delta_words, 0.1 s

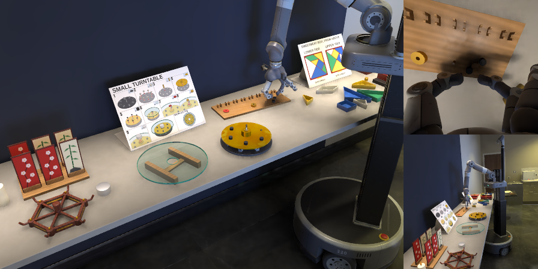R 360 923 1865, 3 100 2, 83 -4 55, 28, tips 0 -27 158, 30 125 157, 0 24 160, -30 124 157. Base. Camera 972, -2 53 85, 100 4 0

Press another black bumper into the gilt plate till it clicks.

R down 16 close 1t500500499i500499500m500500500r500500500 B500500500
